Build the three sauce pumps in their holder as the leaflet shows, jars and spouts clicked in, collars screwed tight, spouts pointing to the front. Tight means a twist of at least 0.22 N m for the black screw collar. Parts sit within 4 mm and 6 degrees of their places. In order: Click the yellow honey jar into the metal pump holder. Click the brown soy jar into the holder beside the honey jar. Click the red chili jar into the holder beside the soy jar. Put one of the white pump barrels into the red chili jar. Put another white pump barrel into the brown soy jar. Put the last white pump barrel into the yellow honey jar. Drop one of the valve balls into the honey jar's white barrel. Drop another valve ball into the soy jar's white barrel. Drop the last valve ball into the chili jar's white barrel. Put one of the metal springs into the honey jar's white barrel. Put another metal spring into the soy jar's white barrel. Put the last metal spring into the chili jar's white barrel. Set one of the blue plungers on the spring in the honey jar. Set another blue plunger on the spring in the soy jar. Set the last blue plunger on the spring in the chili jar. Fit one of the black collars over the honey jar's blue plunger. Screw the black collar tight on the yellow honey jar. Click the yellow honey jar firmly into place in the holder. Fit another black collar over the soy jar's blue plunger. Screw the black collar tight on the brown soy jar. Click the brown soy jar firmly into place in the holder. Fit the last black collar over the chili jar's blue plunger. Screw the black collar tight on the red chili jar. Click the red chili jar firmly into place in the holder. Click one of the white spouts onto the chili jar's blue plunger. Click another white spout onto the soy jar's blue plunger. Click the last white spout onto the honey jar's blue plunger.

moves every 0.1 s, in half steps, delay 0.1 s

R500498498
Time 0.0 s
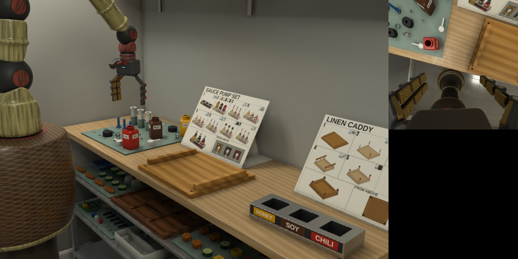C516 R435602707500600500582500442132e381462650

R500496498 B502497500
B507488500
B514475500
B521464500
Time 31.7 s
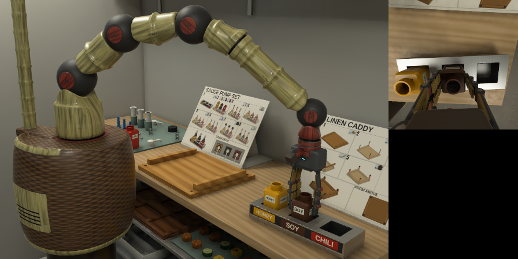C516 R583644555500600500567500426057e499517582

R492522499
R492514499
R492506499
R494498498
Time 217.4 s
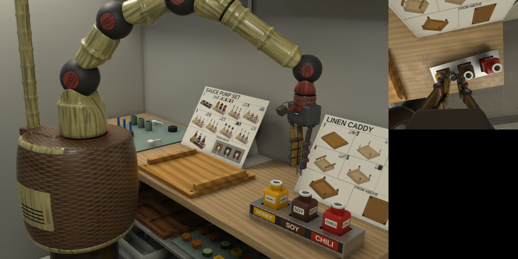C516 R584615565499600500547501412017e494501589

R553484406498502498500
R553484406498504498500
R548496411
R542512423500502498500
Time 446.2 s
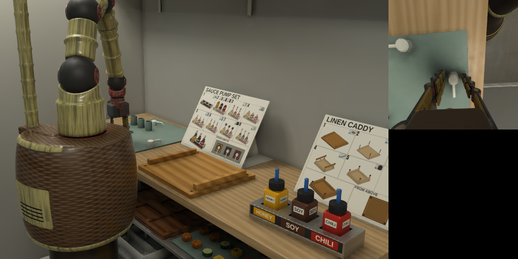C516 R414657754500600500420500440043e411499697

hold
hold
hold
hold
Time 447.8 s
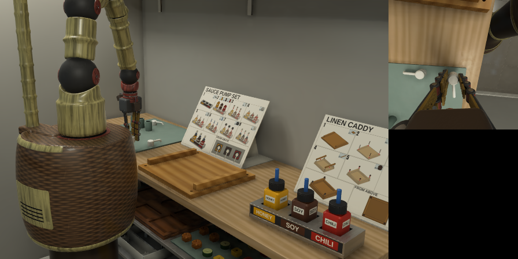C516 R435645730499600501433500426028e423484679

R572478413498480498500
R572478413498480498500
R572478413498482500500
R572478415498482498500
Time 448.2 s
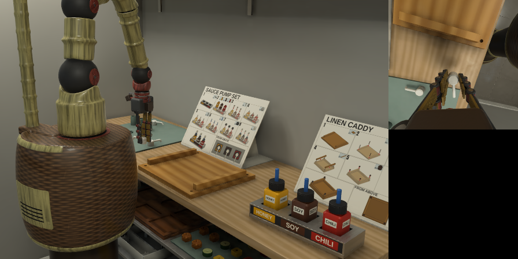C516 R450641711499600501443500418028e431478668

R574478415498482498500
R572480413498482498500
R572480413498482500500
R572478413498480498500
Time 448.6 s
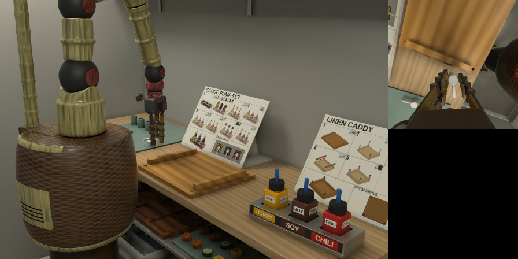C516 R465637694499600501455500411028e438474656

R574478415498480498500
R572478413498482498500
R574478413498482498500
R574478415498482498500
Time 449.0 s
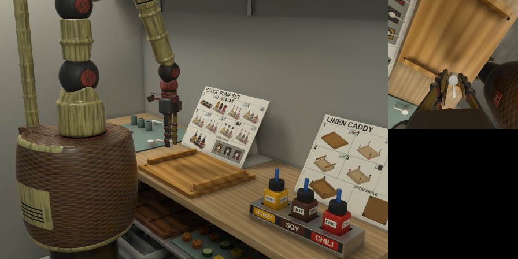C516 R481633676499600501468501405028e443471644

R572478415496482498500
R572480413496482498500
R572478413498480498500
R572478415498480500500
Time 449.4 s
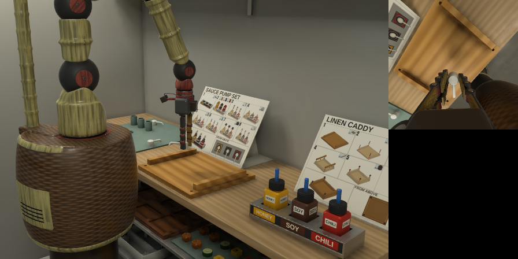C516 R496629658500600501481501402028e448470634

R574478415496482500500
R572480415496482500500
R574478415498482498500
R572478415498482498500
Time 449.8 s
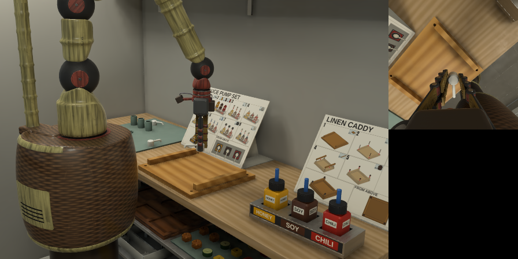C516 R512625640499600501494501400028e454470626

R570478413498482498500
R572478415498482498500
R572478415498480498500
R572478415496480498500
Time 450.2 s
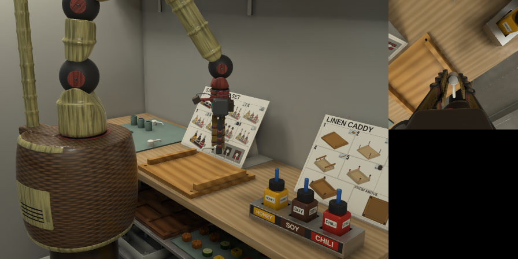C516 R527621622499600502508502400028e460471618

R574476415496482498500
R572476415498482500500
R572478415498482500500
R570480415498482498500
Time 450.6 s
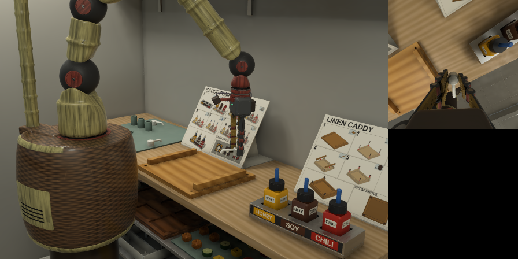C516 R542617604499600501521501402028e468475610

R572480415498482498500
R570480415498480498500
R570480415498480498500
R570482415498482498500
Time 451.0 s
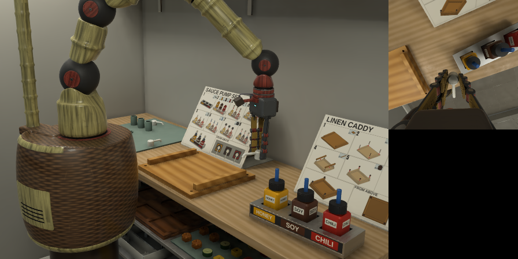C516 R558613586499600501535501406028e476480602

R570484415498482498500
R570484415500482498500
R570484415500482498500
R568486415498482498500
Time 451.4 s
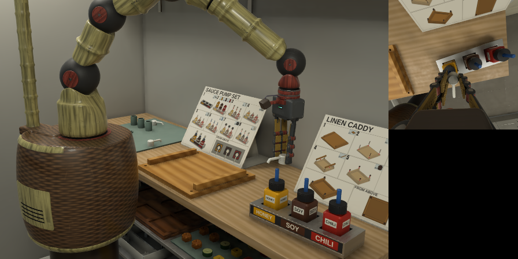C516 R573611568499600501547501412028e486489592

R568486415498482498500
R568484415498482498500
R570484415498482498500
R568488419498482498500
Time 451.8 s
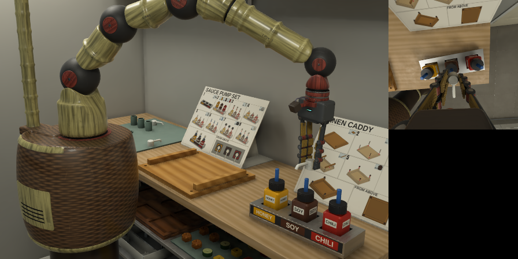C516 R589608549499600500559501419028e496503583

R562490424500484498500
R553498436500486498500
R533518458498490498500
R513536481
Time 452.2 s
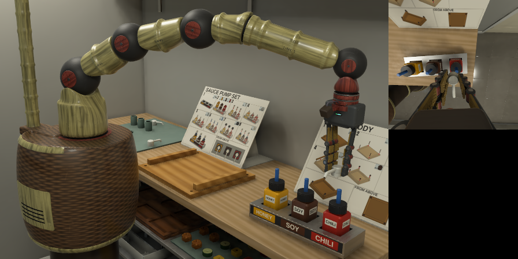C516 R600609536499600501567501425028e504522575

R500526496
hold
hold
hold
